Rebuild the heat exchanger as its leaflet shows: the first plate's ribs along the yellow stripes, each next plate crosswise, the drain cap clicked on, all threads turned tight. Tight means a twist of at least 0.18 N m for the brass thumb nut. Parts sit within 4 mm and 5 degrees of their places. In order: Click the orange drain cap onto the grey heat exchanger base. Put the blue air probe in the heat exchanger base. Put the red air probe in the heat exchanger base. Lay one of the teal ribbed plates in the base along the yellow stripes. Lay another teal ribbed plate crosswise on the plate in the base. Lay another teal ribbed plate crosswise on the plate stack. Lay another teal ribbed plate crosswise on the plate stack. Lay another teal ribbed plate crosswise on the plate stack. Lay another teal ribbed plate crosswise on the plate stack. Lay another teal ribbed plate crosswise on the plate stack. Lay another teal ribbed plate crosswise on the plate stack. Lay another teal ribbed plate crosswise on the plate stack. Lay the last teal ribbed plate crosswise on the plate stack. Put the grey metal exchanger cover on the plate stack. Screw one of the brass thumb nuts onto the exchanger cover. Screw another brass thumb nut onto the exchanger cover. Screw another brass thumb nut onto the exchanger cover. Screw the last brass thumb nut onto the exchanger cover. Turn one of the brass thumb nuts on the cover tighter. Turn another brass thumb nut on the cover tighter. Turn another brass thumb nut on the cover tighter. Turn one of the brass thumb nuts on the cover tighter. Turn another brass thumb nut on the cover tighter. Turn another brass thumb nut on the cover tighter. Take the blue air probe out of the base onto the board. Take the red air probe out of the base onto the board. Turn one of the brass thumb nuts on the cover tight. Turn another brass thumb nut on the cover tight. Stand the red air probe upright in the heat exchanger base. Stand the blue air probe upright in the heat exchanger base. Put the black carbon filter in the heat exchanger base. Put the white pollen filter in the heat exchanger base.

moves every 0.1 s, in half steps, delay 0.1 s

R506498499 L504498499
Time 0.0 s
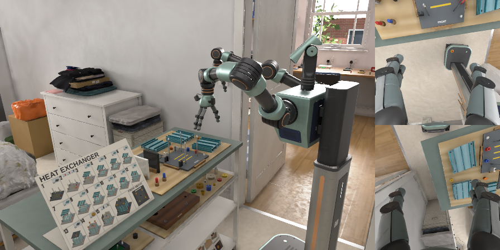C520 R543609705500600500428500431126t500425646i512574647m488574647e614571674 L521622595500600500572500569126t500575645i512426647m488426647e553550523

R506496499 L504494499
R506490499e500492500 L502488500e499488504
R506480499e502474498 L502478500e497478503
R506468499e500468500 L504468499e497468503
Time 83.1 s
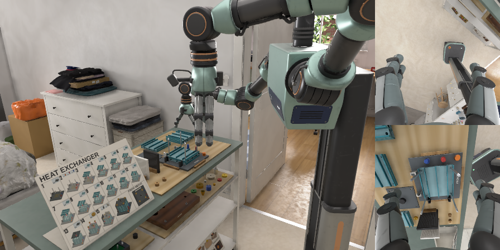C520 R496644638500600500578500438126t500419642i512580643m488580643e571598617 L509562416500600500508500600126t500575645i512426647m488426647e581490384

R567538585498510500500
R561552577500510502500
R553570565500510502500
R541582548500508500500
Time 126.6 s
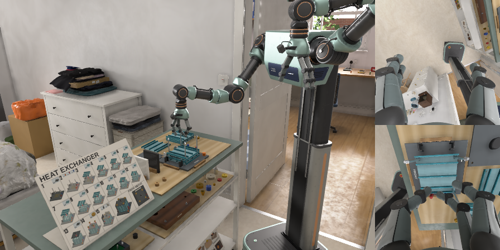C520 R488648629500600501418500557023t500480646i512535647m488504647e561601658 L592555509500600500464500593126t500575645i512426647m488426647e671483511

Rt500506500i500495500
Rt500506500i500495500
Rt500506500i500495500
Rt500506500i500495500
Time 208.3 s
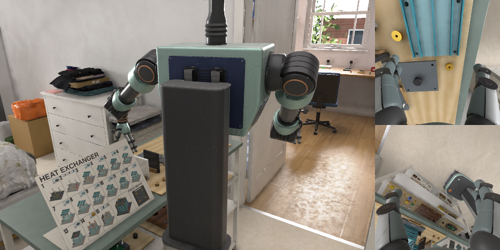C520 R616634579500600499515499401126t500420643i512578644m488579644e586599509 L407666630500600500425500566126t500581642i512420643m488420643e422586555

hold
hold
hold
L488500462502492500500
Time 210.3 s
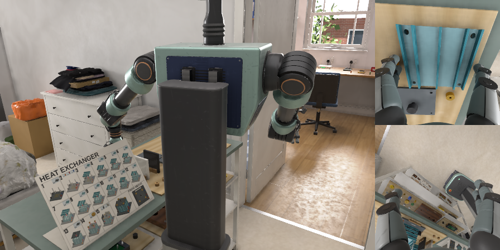C520 R614634580500600499515499401126t500420643i512578644m488579644e585599510 L400682617500600500418500558126t500581642i512420643m488420643e418589546

hold
hold
L500496498
hold
L498496498
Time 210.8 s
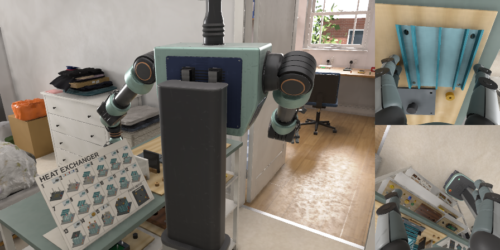C520 R614634580500600499515499401126t500420643i512578644m488579644e585599510 L400682617500600500418500558126t500581642i512420643m488420643e418589547

hold
hold
hold
Lt500493503i500505503m500505503
hold
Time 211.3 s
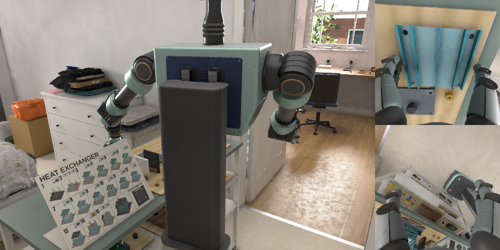C520 R614634580500600499515499401126t500420643i512578644m488579644e585599510 L399682617500600500418500558126t500581642i512420643m488420643e418589547

Li500505503m500505503
Lt500498501i500506501m500506501
Li500506501m500506501
Lt500501500i500505500m500505500
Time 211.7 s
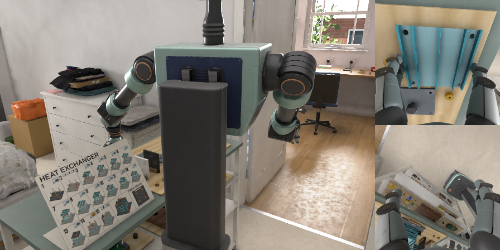C520 R614634580500600499515499401126t500420643i512578644m488579644e585599510 L399682617500600500418500558126t500575645i512427646m488427646e418589547

Lt500498501i500502501m500502501
Lt500490504i500505503m500505503
Lt500483506i500510504m500510504
Lt500483505i500512504m500512504
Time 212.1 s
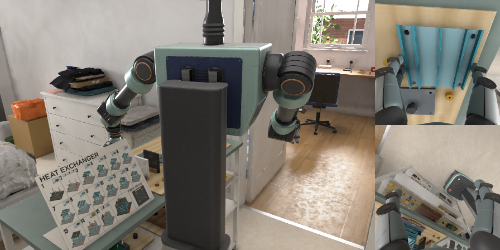C520 R614634580500600499515499401126t500420643i512578644m488579644e585599510 L399682617500600500418500558126t500575645i512428647m488428647e418589547

L503478497t500483505i500514503m500514503
L507442497
L520410500
L543392501
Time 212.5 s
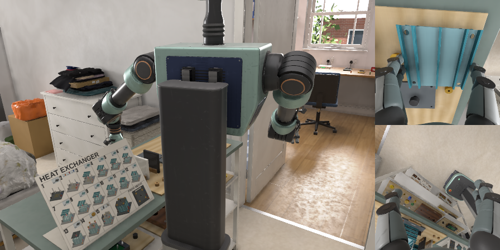C520 R614634580500600499515499401126t500420643i512578644m488579644e585599510 L400674617500600500418500558126t500574646i512429647m488429647e414587544

L571394505
L592414508
L610434512
L616452513
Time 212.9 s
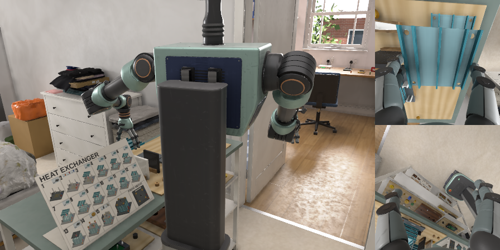C520 R614634580500600499515499401126t500420643i512578644m488579644e585599510 L417654619500600500419499558126t500574646i512430647m488429647e405576542

L620462514
L620464514
L622464513
L624464513
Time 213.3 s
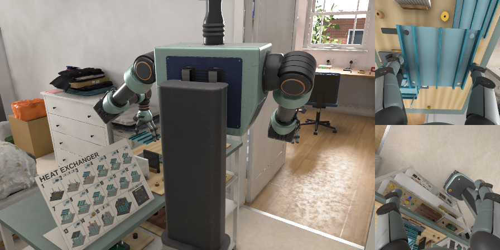C520 R614634580500600499515499401126t500420643i512578644m488579644e585599510 L443646623500600500418500558126t500574646i512430647m488429647e415587546

L626466514
L626468515
L624480515
L620498512
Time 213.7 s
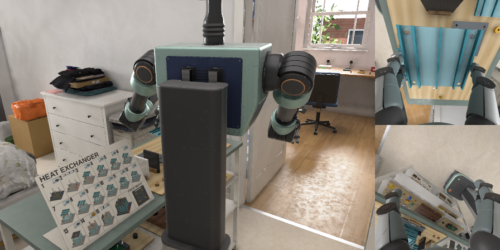C520 R614634580500600499515499401126t500420643i512578644m488579644e585599510 L470639627500600500418500558126t500574646i512430647m488429647e438599553

L599520507
L558542505
L525542499500500500500
L507524497
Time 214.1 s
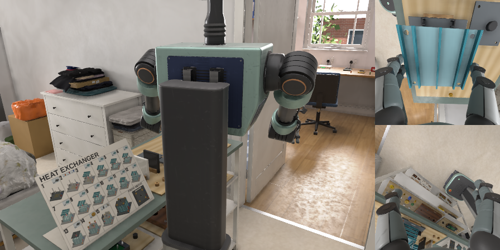C520 R615634580500600499515499401126t500420643i512578644m488579644e585599510 L488646629500600500418500558126t500574646i512430647m488429647e459603556

hold
hold
hold
hold
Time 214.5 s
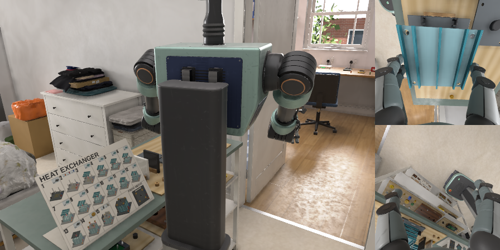C520 R614634580500600499515499401126t500420643i512578644m488579644e585599509 L488648629500600500418500558126t500574646i512430647m488429647e461604555

L502500498
L502504498
L500506498
L499508496
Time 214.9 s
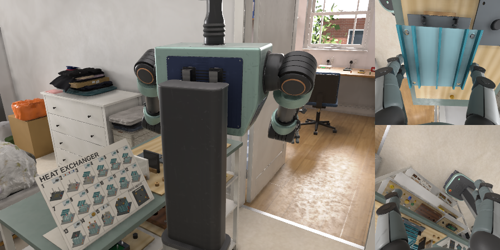C520 R614634580500600499515499401126t500420643i512578644m488579644e585599510 L489649629500600500418500558126t500574646i512430647m488429647e461604555

L499508496
L501508496
L500508498
L500508498
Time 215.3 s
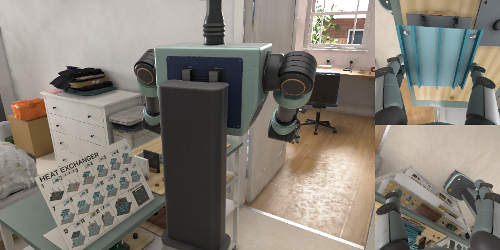C520 R614634580500600499515499401126t500420643i512578644m488579644e585599510 L488651629500600500418500558126t500574646i512430647m488429647e461604555

L501508496
L501508496
hold
hold
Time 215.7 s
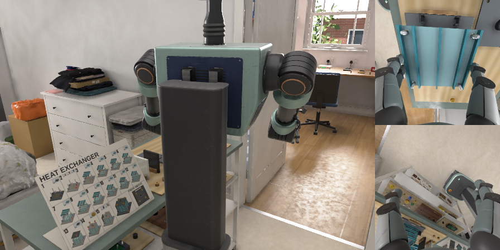C520 R614634580500600499515499401126t500420643i512578644m488579644e585599510 L488653629500600500418500558126t500574646i512430647m488429647e462605554

L500500498
L500518498
L501536496
L501526496
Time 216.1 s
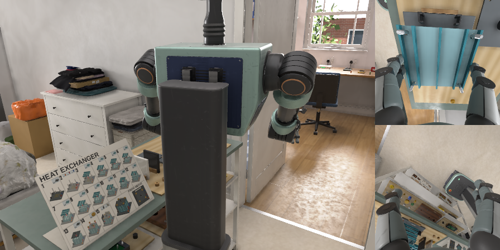C520 R614634580500600499515499401126t500420643i512578644m488579644e585599510 L488656629500600500418500558126t500574646i512430647m488429647e462605554

L501508496
hold
hold
Lt500488504i500509503m500510503
Lt500496501i500503501m500503501
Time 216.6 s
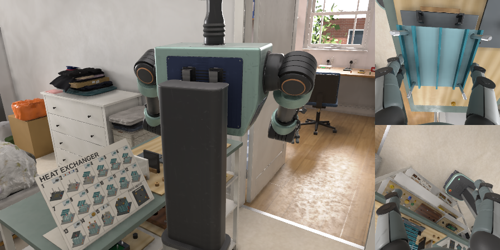C520 R614634580500600499515499401126t500420643i512578644m488579644e585599510 L489659629500600500418500558126t500575646i512429647m488429647e463605553

L498498498t500501500i500499500m500499500
Lt500502499i500498500m500498500
Lt500503499i500497500m500497500
L500498498t500503498i500496499m500496499
Lt500504498i500495498m500495498
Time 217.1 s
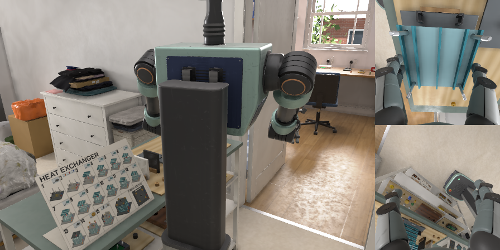C520 R614634580500600499515499401126t500420643i512578644m488579644e585599510 L488659629500600500418500558126t500578644i512426647m488426647e462605553

Lt500502499i500496498m500496498
Li500497498m500497498
hold
hold
hold
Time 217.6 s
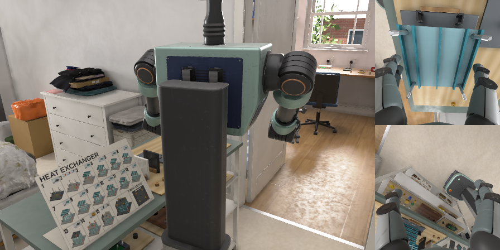C520 R614634580500600499515499401126t500420643i512578644m488579644e585599510 L488659629500600500418500558126t500580643i512422644m488422644e462605554

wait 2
L500494498
L500478498
L500464498
L499472496
L499488496
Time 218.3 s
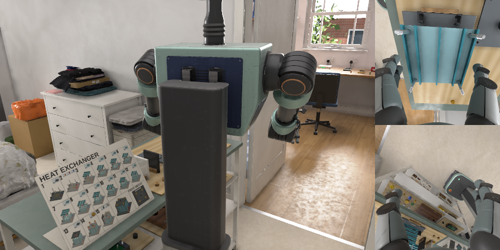C520 R614634580500600499515499401126t500420643i512578644m488579644e585599510 L488655629500600500418500558126t500580643i512421644m488421644e462605554

hold
hold
hold
L489466495t500492502i500504502m500504502
L469440493t500484503i500512503m500511503
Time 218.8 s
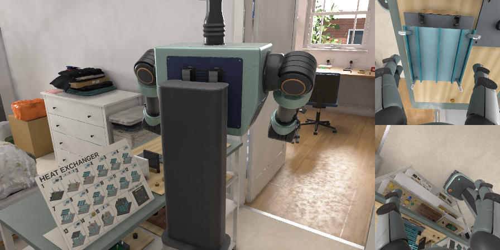C520 R614634580500600499515499401126t500420643i512578644m488579644e585599510 L488653629500600500418500558126t500580643i512422644m488422644e462605554

L431448487t500486502m500511502
L398470481t500494501i500511501m500511501
L380492480t500494500i500512500m500512500
L380510480t500494500i500511500m500512500
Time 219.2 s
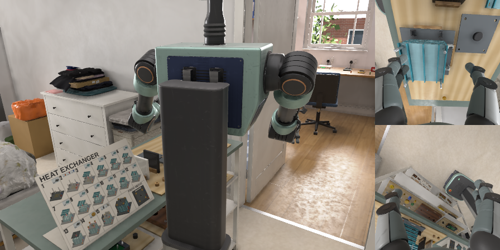C520 R614634580500600499515499401126t500420643i512578644m488579644e585599510 L471644627500600500418500558114t500566646i512435647m488435647e447602554

L380518480i500511500m500512500
L383520480t500494499i500511500m500512500
L383520480t500494500i500511500m500512500
L384520478t500492500i500511500m500512500
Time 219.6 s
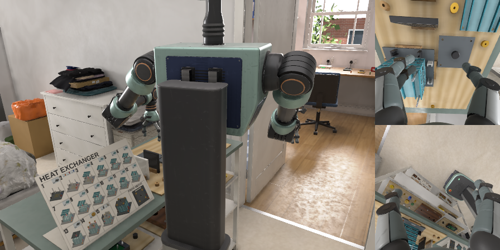C520 R614634580500600499515499401126t500420643i512578644m488579644e585599510 L445649623500600500418500558091t500558646i512449647m488450647e423593548

L382522478t500492500i500512500m500512500
L383524480t500491500i500512500m500512500
L385532481t500491500i500512500m500512500
L392542480t500491500i500512500m500512500
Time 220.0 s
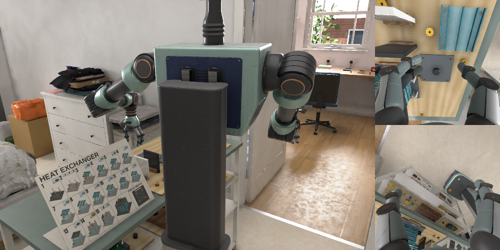C520 R614634580500600499515499401126t500420643i512578644m488579644e585599510 L419654619500600500418500558068t500548646i512463647m488464647e407579543

L410562482t500491500i500512500m500512500
L427578486t500489500i500513500m500512500
L457578491t500488500i500513500m500512500
L483566494t500488500i500506500m500505500
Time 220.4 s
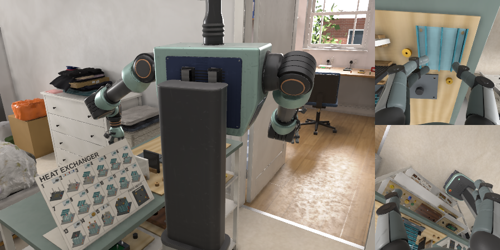C520 R614634580500600499515499401126t500420643i512578644m488579644e586599510 L400669616501600499418501558042t500536646i512477647m488478647e408581542

L498534498t500487500i500506500m500505500
L503510497t500487500
Lt500498499i500503499
Lt500494498i500506498m500506498
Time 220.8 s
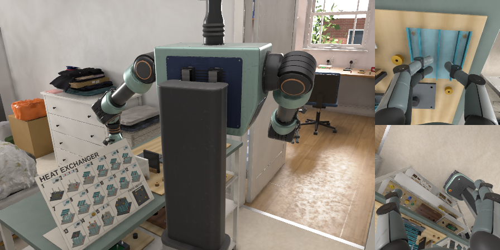C520 R614634580500600499515499401126t500420643i512578644m488579644e585599510 L399676616500600500418500558020t500521646i512484647m488484647e414586544

Lt500497499i500501499m500501499
Lt500492499i500504499m500504499
L500506498t500489497i500506498m500506498
L502520498t500489496i500508497m500508497
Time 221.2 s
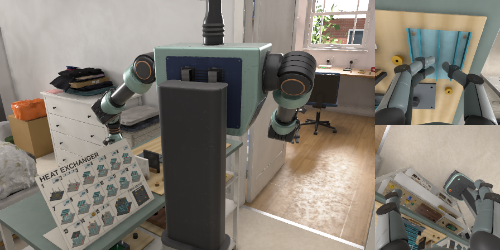C520 R614634580500600499515499401126t500420643i512578644m488579644e585599510 L399676616500600500418500558011t500516644i512488646m488488646e414586544

L502528498t500502501i500496501m500496501
L502528498t500506503
L502520498502500500500
L503508497
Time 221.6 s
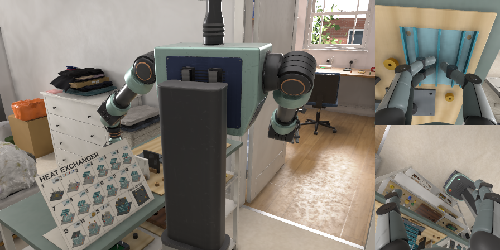C520 R614634580500600499515499401126t500420643i512578644m488579644e585599510 L399683617500600500418500558010t500514645i512487646m488487646e418589547

hold
hold
Lt500501501
hold
Lt500496500i500504500m500504500
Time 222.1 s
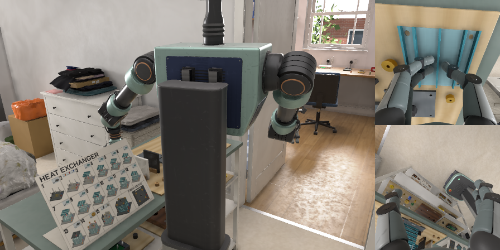C520 R614634580500600499515499401126t500420643i512578644m488579644e585599510 L399683616500600500418500558013t500516645i512485646m488485646e419590547

Lt500495500
Lt500495500
Lt500495500i500504500m500504500
Lt500495500i500504500m500504500
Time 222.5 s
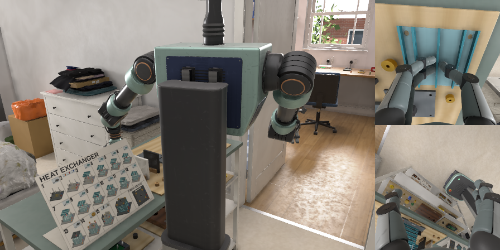C520 R614634580500600499515499401126t500420643i512578644m488579644e585599510 L399683617500600500418500558005t500511646i512489646m488489646e419590547

Lt500495500i500504500m500504500
Lt500499499i500501500m500501500
L500500498t500495497i500503498m500503498
Lt500492496i500506497m500506497
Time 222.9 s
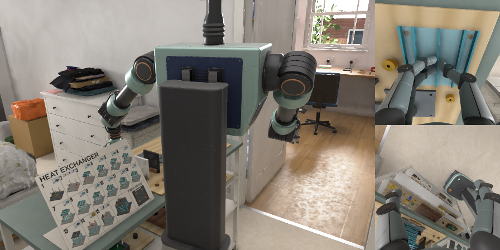C520 R614634580500600499515499401126t500420643i512578644m488579644e585599510 L399683616500600500418500558001t500509646i512490647m488490647e419590547

Lt500491496i500507497m500507497
hold
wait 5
L500458498
L505418497500496500500
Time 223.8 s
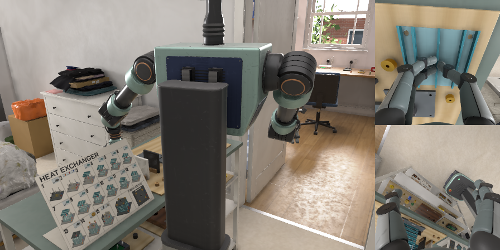C520 R614634580500600499515499401126t500420643i512578644m488579644e585599510 L400683617500600500418500558000t500508645i512491646m488491646e419590547

L516390500500482500500
L539382500500466500500
L569390505500454500500
L596410509500446498500
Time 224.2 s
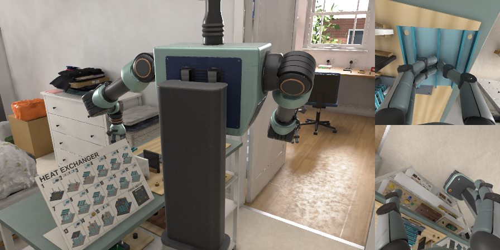C520 R614634580500600499515499401126t500420643i512578644m488579644e585599510 L405660617499600500410499543000t500508645i512491646m488491646e406578541

L615436515500442498500
L621458517500440498500
L628468516500436498500
L628472516500436500500
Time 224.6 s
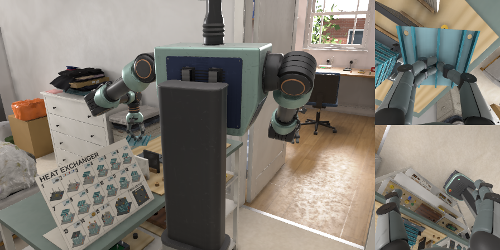C520 R614634580500600499515499401126t500420643i512578644m488579644e586599510 L430648621500600501400500500000t500508645i512491646m488491646e407578543

L628476514500438500500
L628476514500438500500
L628474516500438500500
L628476516500440498500
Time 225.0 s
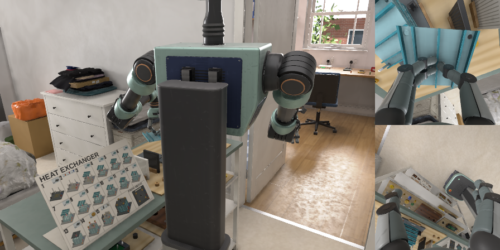C520 R614634580500600499515499401126t500420643i512578644m488579644e585599510 L458643625499600500411500454000t500508645i512491646m488491646e427595550

L628482514500442498500
L620492512500448500500
L586516509500462500500
L550538505502476500500
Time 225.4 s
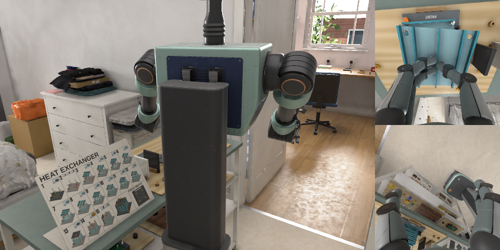C520 R614634580500600499515499401126t500420643i512578644m488579644e585599510 L484641629500600500436500423000t500508645i512491646m488491646e454602556

L516530500502488500500
L503512497
hold
hold
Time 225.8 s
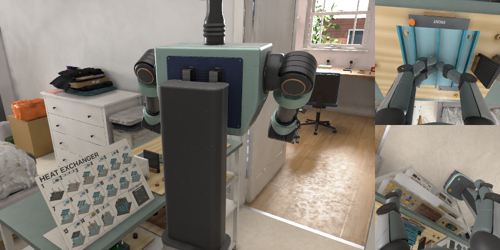C520 R614634580500600499515499401126t500420643i512578644m488579644e585599509 L488647629500600500443500418000t500508645i512491646m488491646e461604555

hold
L501498496
L499500496
L497504495
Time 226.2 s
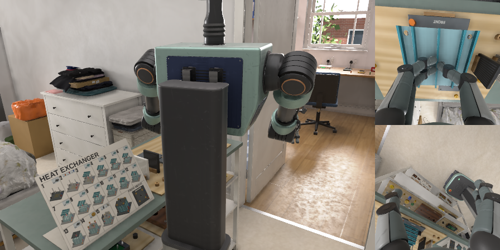C520 R614634580500600499515499401126t500420643i512578644m488579644e585599510 L488647629500600500443500418000t500508645i512491646m488491646e461604555

L499508496
L498510498
L500508498
L500508498
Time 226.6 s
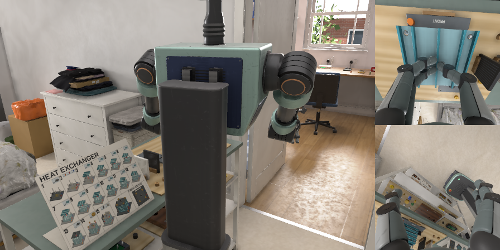C520 R614634580500600499515499401126t500420643i512578644m488579644e585599510 L488649629500600500443500418000t500508645i512491646m488491646e461604555

L501508496
L501508496500500500500
L500508498
L500508498
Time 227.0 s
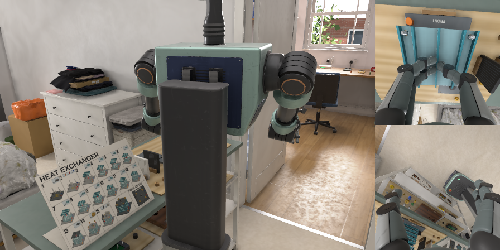C520 R614634580500600499515499401126t500420643i512578644m488579644e585599510 L488652629500600500443500418000t500508645i512491646m488491646e461605554

L501508496
L501508496
L500508498
L500508498
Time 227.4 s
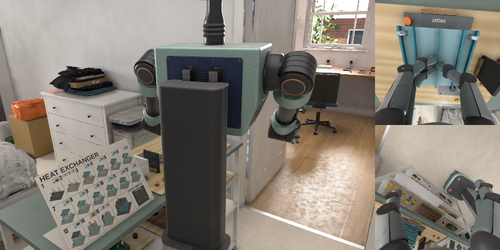C520 R614634580500600499515499401126t500420643i512578644m488579644e585599510 L488654629500600500443500418000t500508645i512491646m488491646e461605554

L501506496
L501502496
hold
hold
Lt500495498i500505498m500504498
